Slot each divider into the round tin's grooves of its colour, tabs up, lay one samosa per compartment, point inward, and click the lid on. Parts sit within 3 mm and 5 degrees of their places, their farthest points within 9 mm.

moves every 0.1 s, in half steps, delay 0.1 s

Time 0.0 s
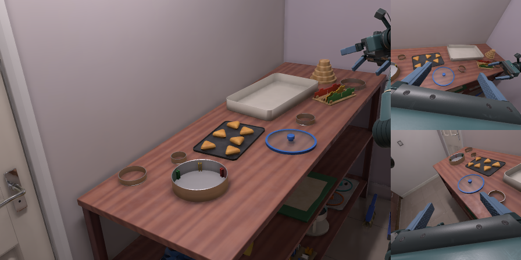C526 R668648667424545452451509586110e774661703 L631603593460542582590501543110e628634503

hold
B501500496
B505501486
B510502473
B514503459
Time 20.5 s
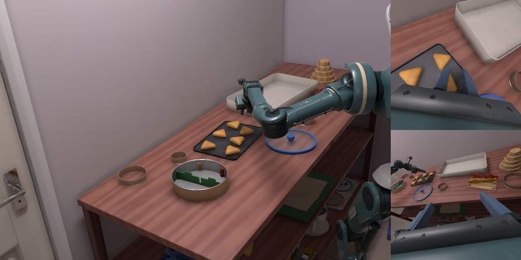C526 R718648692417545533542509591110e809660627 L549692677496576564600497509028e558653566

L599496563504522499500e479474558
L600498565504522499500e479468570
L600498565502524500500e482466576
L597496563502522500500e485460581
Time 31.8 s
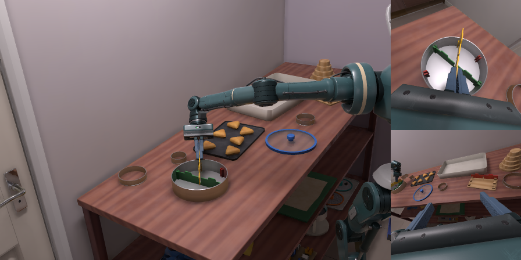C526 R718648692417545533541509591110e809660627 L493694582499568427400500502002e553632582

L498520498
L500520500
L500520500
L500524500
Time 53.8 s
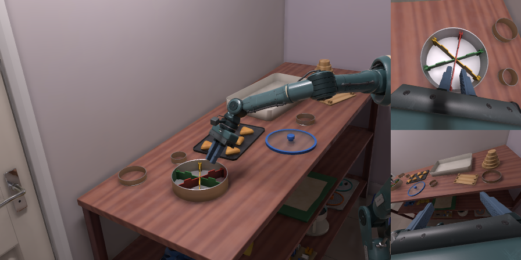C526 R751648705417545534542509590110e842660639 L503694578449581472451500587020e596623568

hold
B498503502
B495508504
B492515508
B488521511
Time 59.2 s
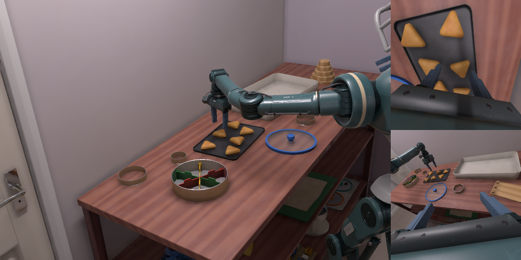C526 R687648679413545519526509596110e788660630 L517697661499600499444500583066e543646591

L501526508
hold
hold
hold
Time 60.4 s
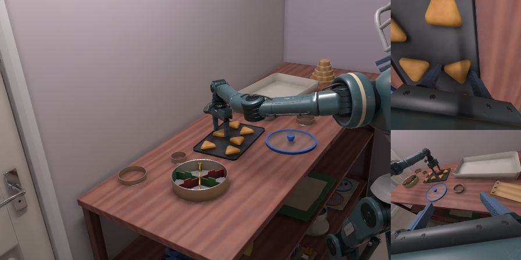C526 R687648679413545519526509596110e788660630 L517710664500600500445500583066e545651594

hold
L500500500500500500497
L500500500500500500496
hold
L500500500500500500497
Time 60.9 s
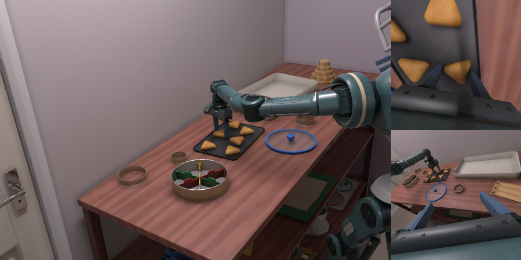C526 R687648679413545519526509596110e788660630 L517710664500600500445500583062e545651594

hold
L500500500500500500497
hold
hold
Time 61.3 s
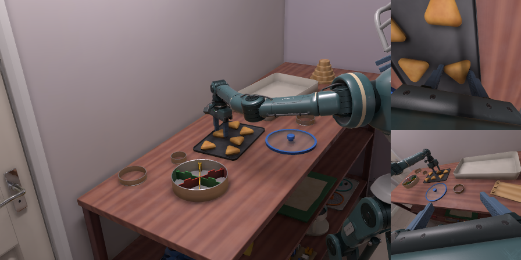C526 R687648679413545519526509596110e788660630 L517710664500600500445500583056e545651594

L500500500500500500497
hold
hold
L500480500
L500456498
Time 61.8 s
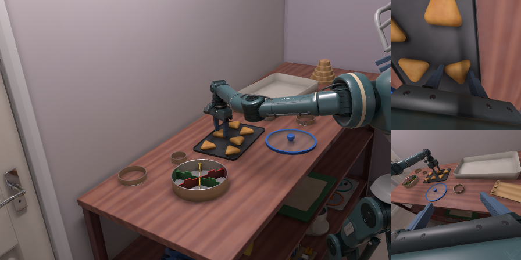C526 R687648679413545519526509596110e788660630 L517710664500600500445501583054e545651594

L496428490
L490416475
L477434445
L468466418500502500500
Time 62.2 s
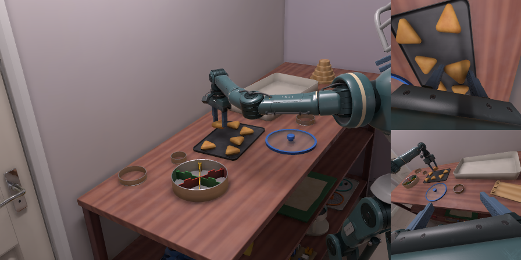C526 R687648679413545519526509596110e788660630 L516695660500600500445500584054e543646592

L462488403
L462496401500504500500
L462498401
L462500401
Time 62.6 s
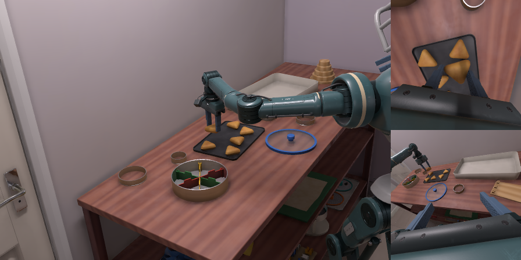C526 R687648679413545519526509596110e788660630 L508693640500600500447500585054e539642574

L461500399500502500500
L462500401500504500500
L461500399
L462500401500502498500
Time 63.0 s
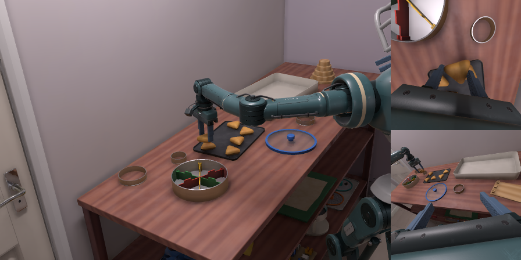C526 R687648679413545519526509596110e788660630 L500693619500600500448499586054e539636557

L460500401
L460500401498504500500e516480449
L461500399e516486451
L465502406500502500500
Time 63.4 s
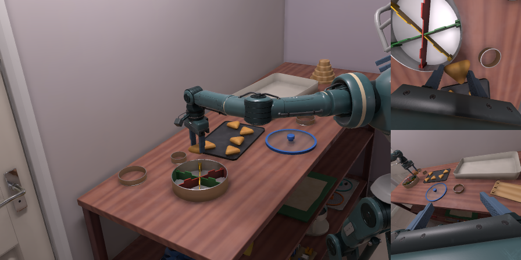C526 R687648679413545519526509596110e788660630 L491693598500600500450500587054e542630545

L473512433
L486522464
L494518487
hold
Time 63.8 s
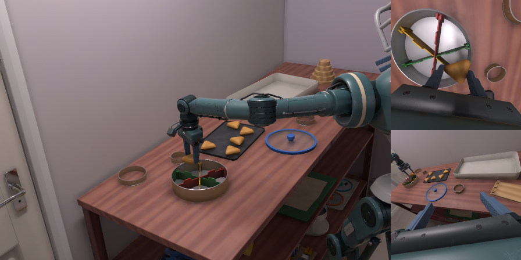C526 R687648679413545519526509596110e788660630 L486696586500600500450500587054e544629539

L500500500
hold
hold
L497514496500502500500
L495526493500504500500
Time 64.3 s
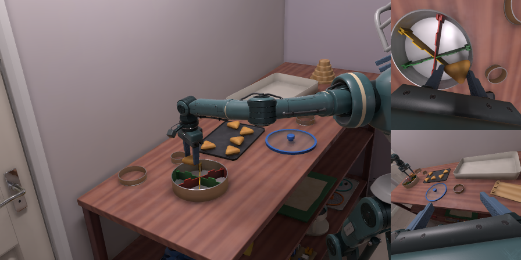C526 R687648679413545519526509596110e788660630 L486696586500600500450500587054e544629539

L495536493
L497540496
L500540498
L500536498
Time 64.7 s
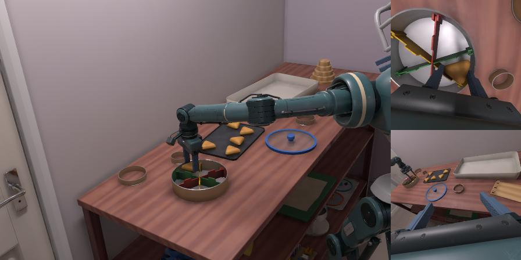C526 R687648679413545519526509596110e788660630 L486704585500600500452500588054e543630541

L500530500
L500520500
L503510495
L505502493
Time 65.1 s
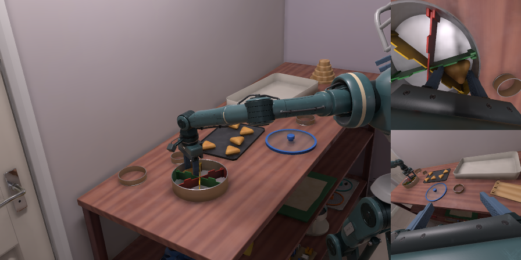C526 R687648679413545519526509596110e788660630 L485710584500600500452500588054e543631542

hold
hold
hold
L500502500500500500503
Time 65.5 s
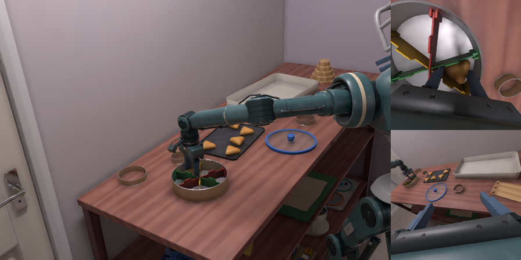C526 R687648679413545519526509596110e788660630 L486710584500600500452500588054e543630541

hold
L500498500
L500492500
L498474502
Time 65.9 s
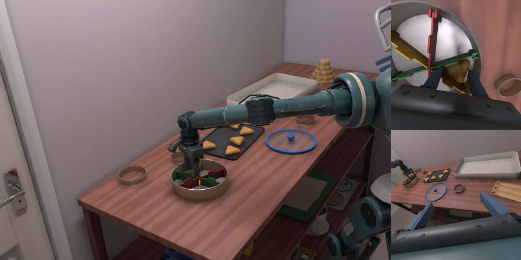C526 R687648679413545519526509596110e788660630 L486709584500600500452500588057e543630541

L499452504
L505440517500506500509
L517442540500514500500
L529456566500522500500
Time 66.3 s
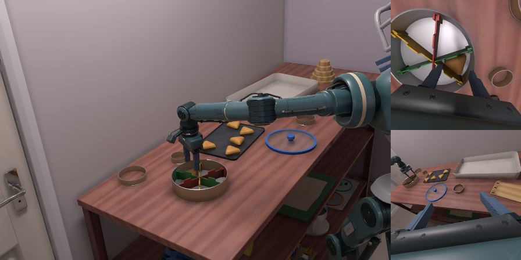C526 R687648679413545519526509596110e788660630 L487700586500600500454500589066e544629540

L540480587500530500500
L547498600500536500500
L549502603500538500500
L549502603500538500500
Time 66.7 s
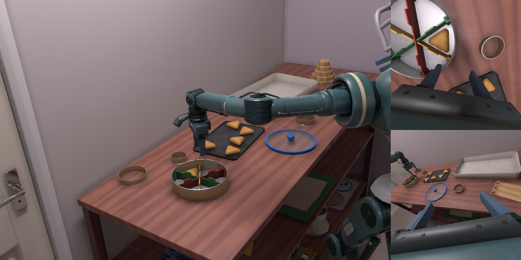C526 R687648679413545519526509596110e788660630 L495696604500600500475500597066e542630545

L547500604500536500500
L547500604500536500500
L549500603500536500500
L549500601500536500500
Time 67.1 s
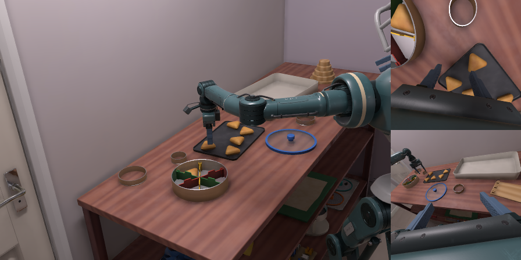C526 R687648679413545519526509596110e788660630 L505696626500600500502500600066e539637557

L549500603500538500500
L547502602500536500500e504522588
L547502602500536500500
L547500602500536500500
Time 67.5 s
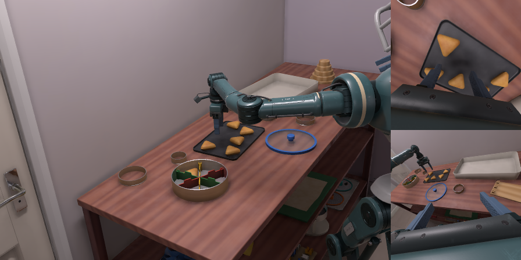C526 R687648679413545519526509596110e788660630 L516696648500600500528500596066e539643574

L549500601500538500500
L549500601500538500500
L549500601500536500500
L546504598500534500500
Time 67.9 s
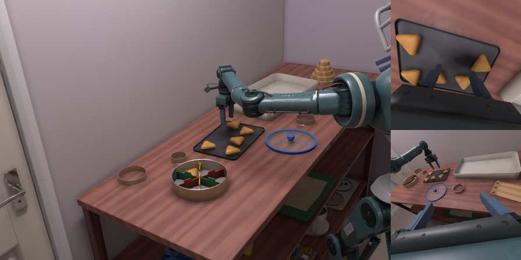C526 R687648679413545519526509596110e788660630 L526696669500600499554500584066e544646594

L543510590502532500500
L534522571502526500500
L519534542500516502500
L507530515500506502500
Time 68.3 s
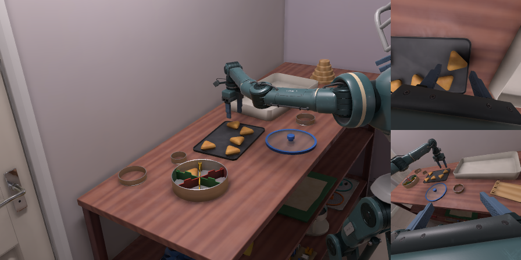C526 R687648679413545519526509596110e788660630 L534699686501600500570500571066e555646613

L500518502
hold
L500500500
hold
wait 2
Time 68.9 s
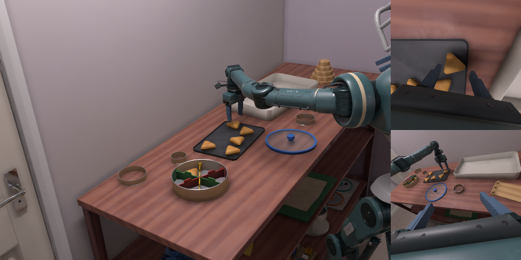C526 R687648679413545519526509596110e788660630 L534702687500600500571500571066e557648615

L500512498
L497524496
L497530496
L498528500
L500526500
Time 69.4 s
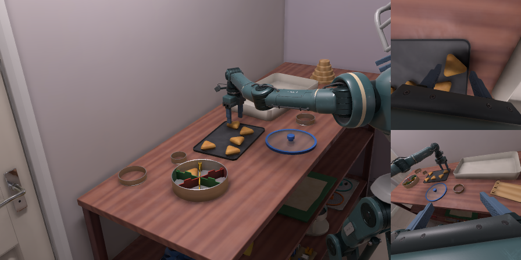C526 R687648679413545519526509596110e788660630 L534706686500600500571500571066e557649615

L500522500
hold
L502504500
hold
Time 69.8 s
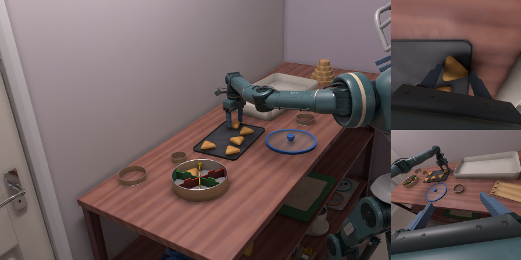C526 R687648679413545519526509596110e788660630 L534710686500600500571500571066e557651615

L500500500500502500497
L500500500500502500496
L500500500500500500500
L500500500500500500497
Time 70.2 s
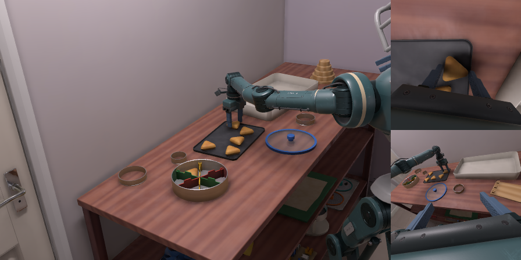C526 R687648679413545519526509596110e788660630 L534710686500600500571500570062e557651615

hold
L500500500500500500497
hold
L500500500500500500497
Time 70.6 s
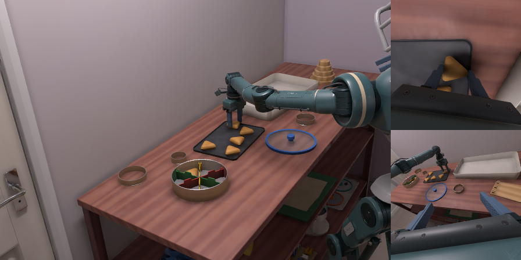C526 R687648679413545519526509596110e788660630 L534710686500600500571500570056e557651615

hold
hold
hold
hold
L500476500
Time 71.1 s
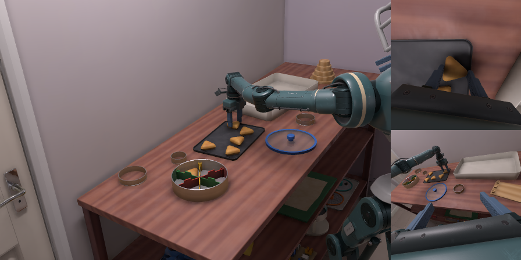C526 R687648679413545519526509596110e788660630 L534710686500600500571500570054e557651615

L500450498
L494424487500502500500
L484416466500506500500
L468438438500512500500
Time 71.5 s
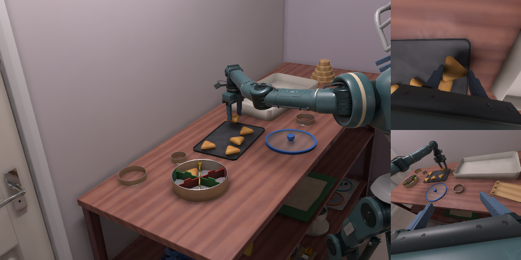C526 R687648679413545519526509596110e788660630 L533699685500600500572500569054e555648613

L455470412500518500500
L451492399500520498500
L449498395500520498500
L450500395500520500500
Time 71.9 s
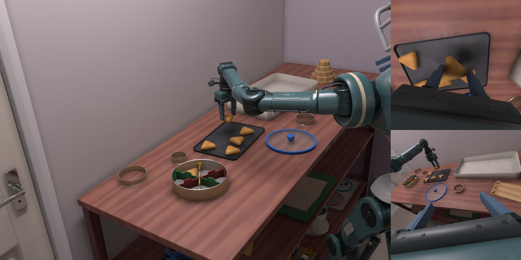C526 R687648679413545519526509596110e788660630 L524693666500600500580500559054e545645597

L451500397500520500500
L449500397498520500500
L449500397498520500500
L451500399500520500500
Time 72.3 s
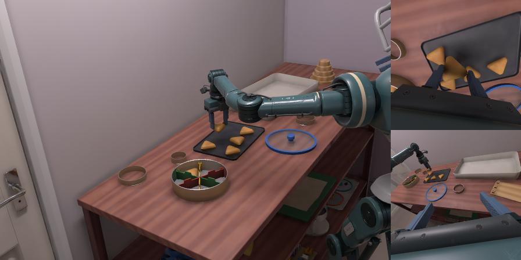C526 R687648679413545519526509596110e788660630 L514693644499600500588500547054e539642576

L451498397500520498500
L450498395500522498500
L449500397500520500500
L449500397498520500500
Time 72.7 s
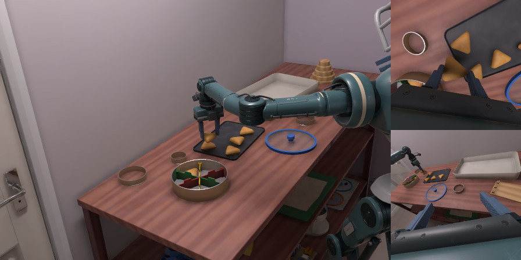C526 R687648679413545519526509596110e788660630 L503693623500600500594500533054e539637559

L450500395498520500500e512482439
L451500397500520500500
L451500397500520500500
L449500395498522500500
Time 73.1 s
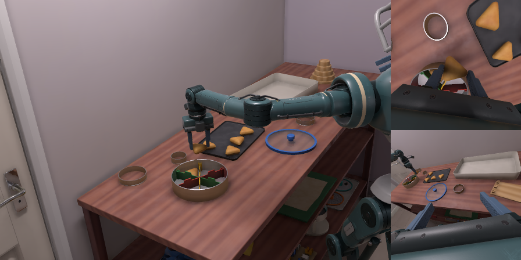C526 R687648679413545519526509596110e788660630 L492693601500600500598500519054e541633546

L451498397498522500500
L451500399500520500500
L454502402500518500500
L466514427498514500500
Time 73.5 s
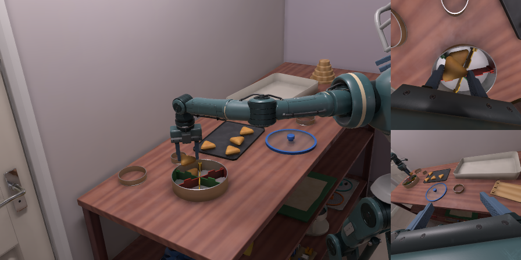C526 R687648679413545519526509596110e788660630 L482693579500600500600500504054e544629539

L479522459498510500500
L492518485
hold
L500500500500500502500
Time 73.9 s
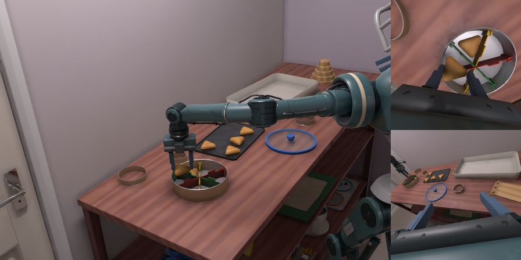C526 R687648679413545519526509596110e788660630 L478696571500600500600500498054e544630538

hold
L500500500
hold
L500502500
L501514504
L501526506
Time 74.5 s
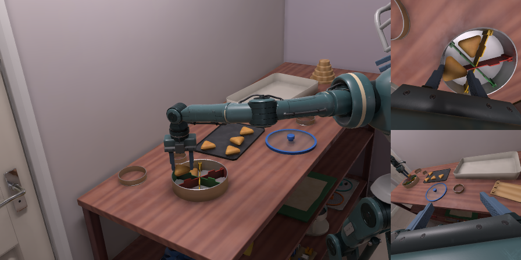C526 R687648679413545519526509596110e788660630 L478696571500600500600500499054e544629538

L501536506
L498538502
L500538500
L500534500
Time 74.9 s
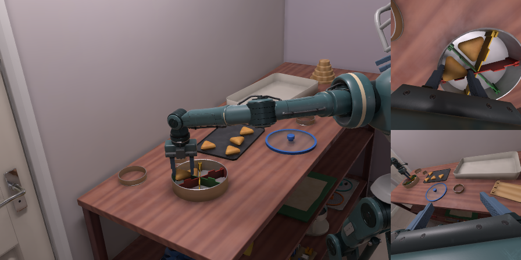C526 R687648679413545519526509596110e788660630 L478703572500600500600500499054e544631540

L500528500
L502520502
L506510499
L506502501
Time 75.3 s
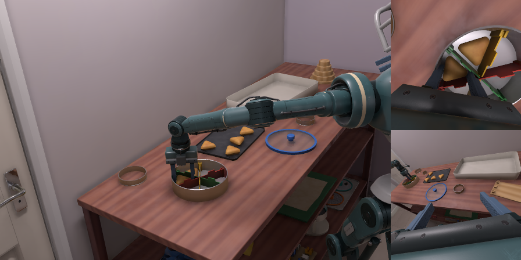C526 R687648679413545519526509596110e788660630 L478709572500600500600500499054e543632541

L506500501
hold
hold
hold
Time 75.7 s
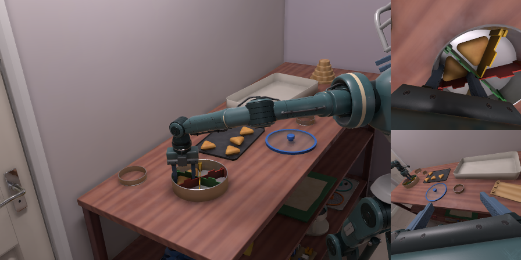C526 R687648679413545519526509596110e788660630 L479710572499600500600501499054e543631540

L502500502500500498503
hold
L502498502
L498492502
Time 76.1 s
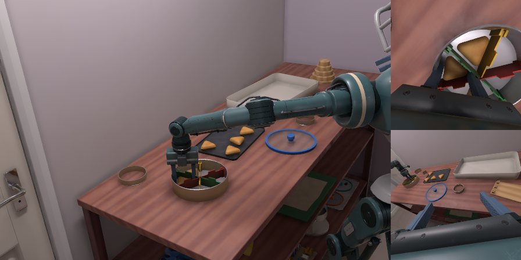C526 R687648679413545519526509596110e788660630 L479710572500600499600500499057e543631541

L496478501
L496458501e505498491
L502446510500496500509e506498487
L509440529502492500500
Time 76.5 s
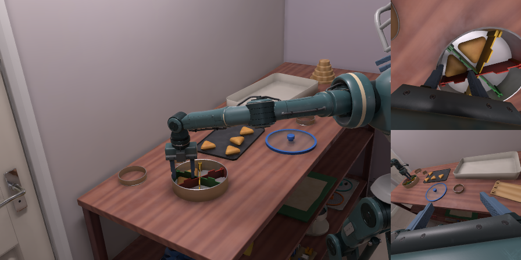C526 R687648679413545519526509596110e788660630 L478703572500600500600500499058e543631540

L515452552500484500500
L525476579500474500500
L532496596500470500500
L533500602500468500500
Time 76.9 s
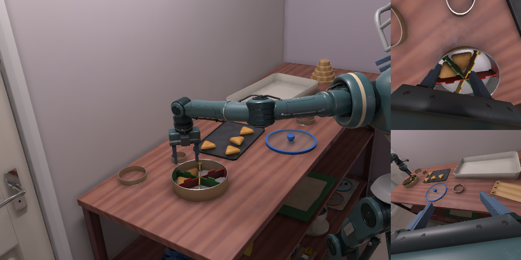C526 R687648679413545519526509596110e788660630 L482695585500600500599500513066e543631541

L532500600500468500500
L532502600502468500500
L532502600502468500500
L532500600500468500500
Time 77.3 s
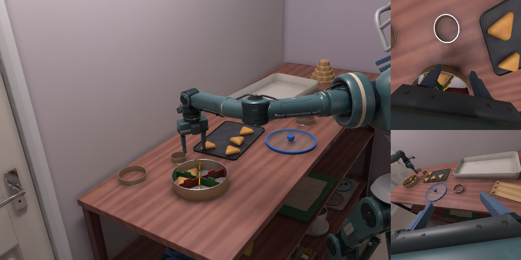C526 R687648679413545519526509596110e788660630 L489696606500600500594500535066e540634550

L533500602500466500500
L533500602500466500500
L532504596500470500500
L529512589502472500500
